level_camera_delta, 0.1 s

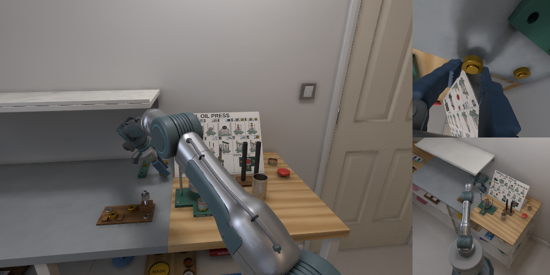R -197 473 880, 43 85 30, -36 -15 92, 39. Base. Camera 515, 0 35 94, 100 1 0

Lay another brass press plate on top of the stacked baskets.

R508492448499494501491 B500500500
